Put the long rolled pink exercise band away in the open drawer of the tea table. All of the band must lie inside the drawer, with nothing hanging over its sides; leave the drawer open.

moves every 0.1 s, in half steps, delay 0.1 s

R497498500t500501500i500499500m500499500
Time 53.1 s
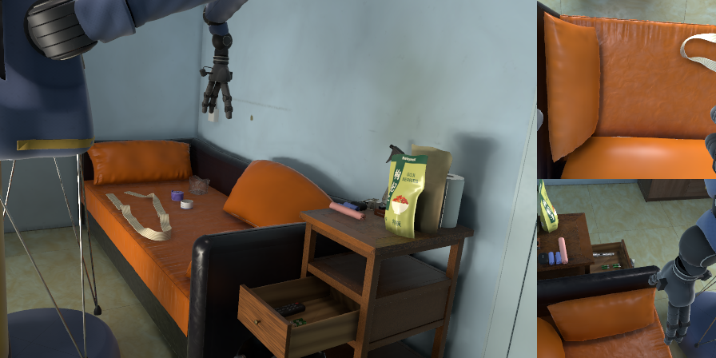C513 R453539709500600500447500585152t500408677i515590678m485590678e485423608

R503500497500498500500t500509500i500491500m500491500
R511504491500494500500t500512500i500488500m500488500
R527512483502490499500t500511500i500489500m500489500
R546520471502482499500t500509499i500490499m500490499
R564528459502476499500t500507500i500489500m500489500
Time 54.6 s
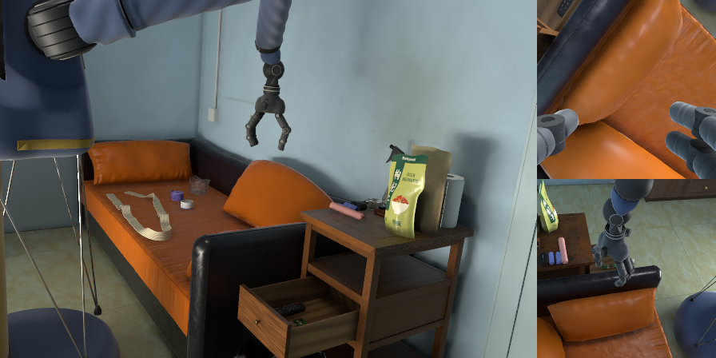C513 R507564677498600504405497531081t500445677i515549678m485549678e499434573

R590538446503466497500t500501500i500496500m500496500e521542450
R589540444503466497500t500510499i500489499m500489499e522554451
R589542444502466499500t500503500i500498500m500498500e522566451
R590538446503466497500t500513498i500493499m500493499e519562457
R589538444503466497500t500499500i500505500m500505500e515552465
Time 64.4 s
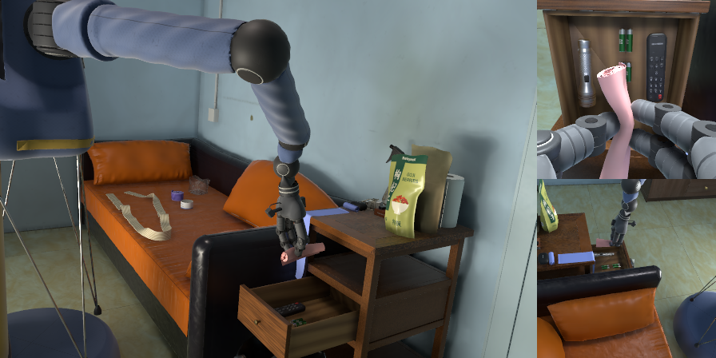C513 R529629586520598510453500588007t500483677i515513678m485512679e491488485

R497608500502502499500e516546539
R497608500
R500608500
R507606502
R531590519e518554565
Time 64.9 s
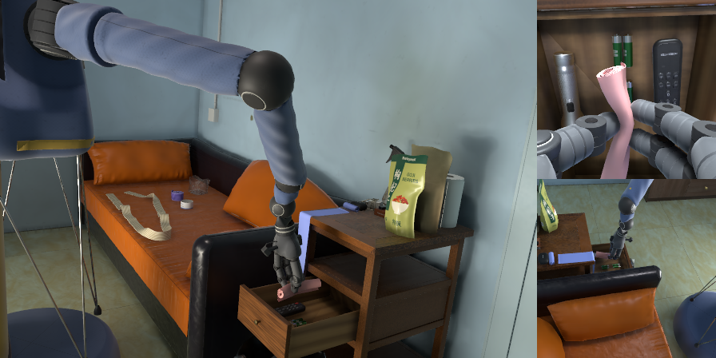C513 R529659587520598510455500589007t500483677i515512678m485512679e495501495

R558568538
R578536553
R584512553
R577500548e519518572
R561508538
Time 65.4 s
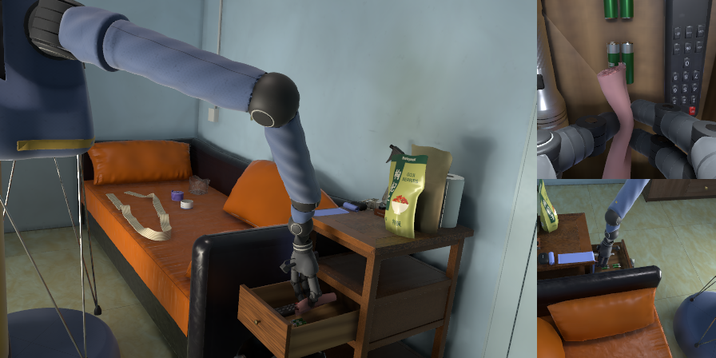C513 R548673599519598510455499589007t500483677i515512678m485512679e501512516

R541520526
R525530516
R512536508
R508538507
R505532503
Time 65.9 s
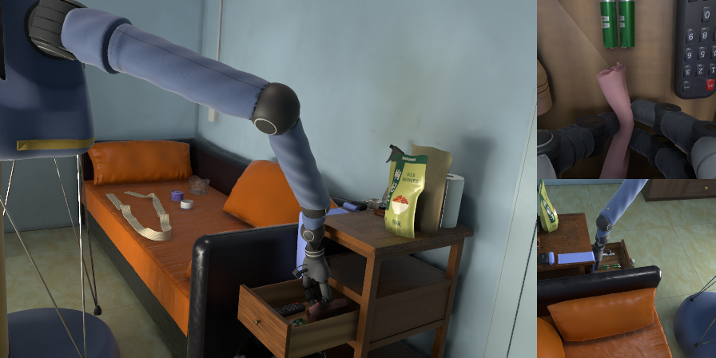C513 R555682603519598511454499589007t500483677i515512678m485512679e501519526

R504522502
R501508502
R500502500
hold
hold
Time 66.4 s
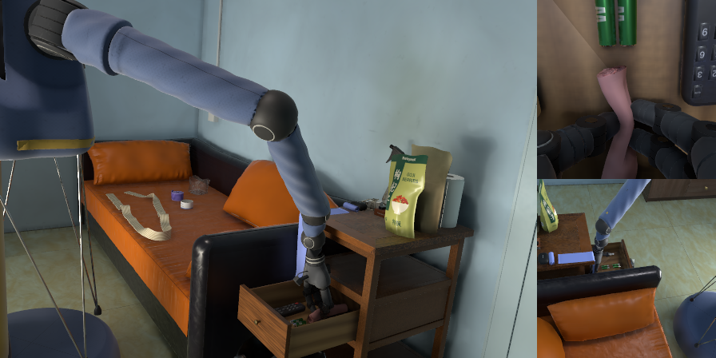C513 R556686603520597511455500589007t500483677i515512678m485512679e501522528

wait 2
Rt500501498i500503499m500501498
Rt500483500i500521501m500520500
Rt500472500i500530501m500532500
Rt500470500i500530500m500532500
Rt500482499m500520499
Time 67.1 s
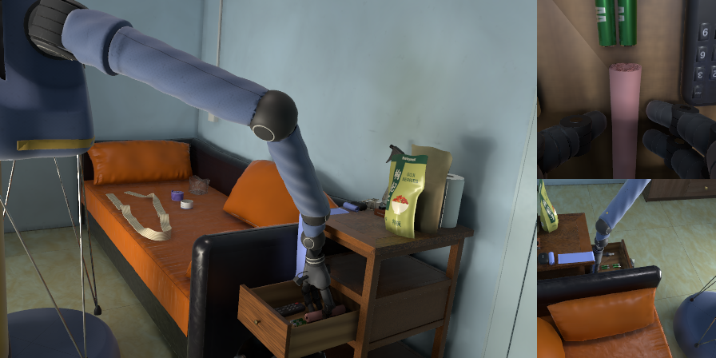C513 R556686603520597511455500589047t500464677i515533679m485533679e501522528

Rm500508499
Rt500499500i500503500
hold
hold
hold
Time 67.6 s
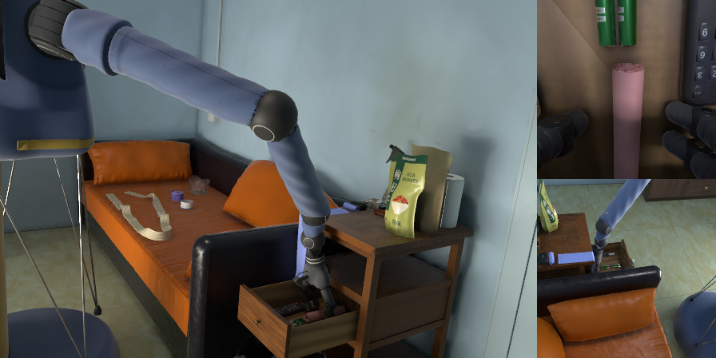C513 R556686603520597511455500589072t500452677i515547678m485546678e501522528

hold
R497494500
R496486498
R496474498e504486499
R492458496
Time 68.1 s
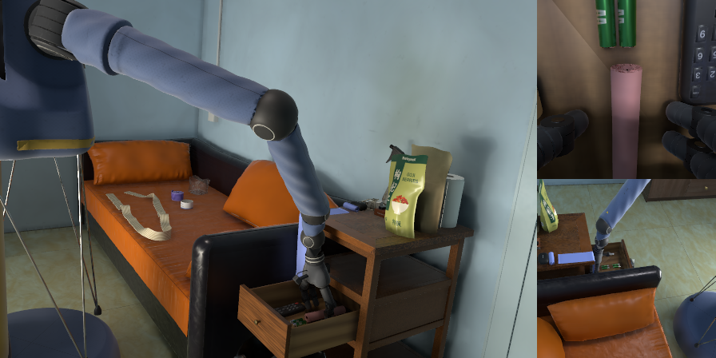C513 R556684603520597511455500589072t500452677i515547678m485546678e501521527

R485440494
R473420486
R460408478
R447406468e493442434
R438408465498500501500
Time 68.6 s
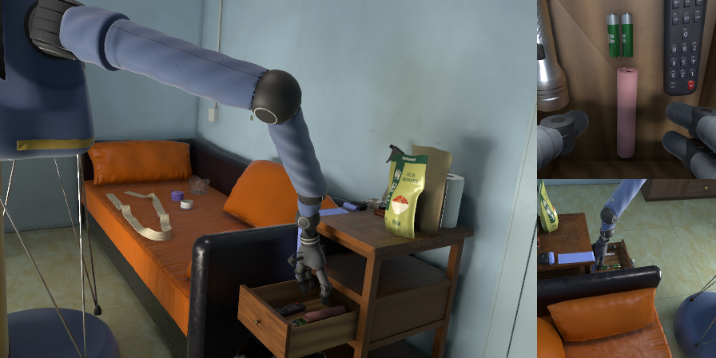C513 R548664598521597511455500589072t500452677i515547678m485546678e500506512

R434410463
R434414463
R441424465
R452436472e481468451
R467456481
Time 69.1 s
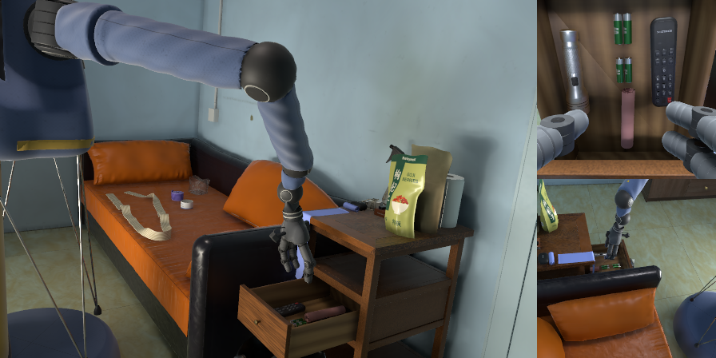C513 R533643589521597511455500589072t500452677i515547678m485547678e494495493

R478472489
R489486496
hold
hold
hold
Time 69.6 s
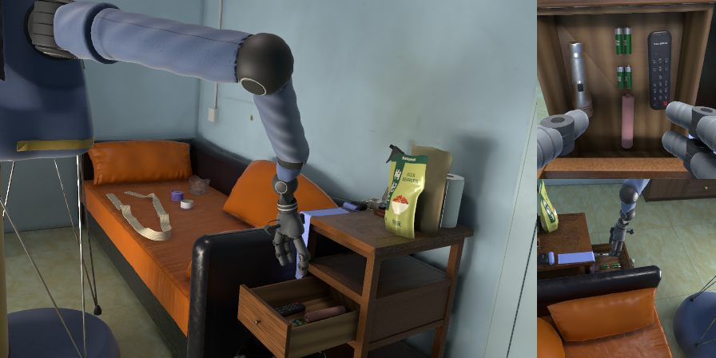C513 R530640587520597510455500589072t500452677i515547678m485547678e493493490

hold
hold
hold
R498496501
hold
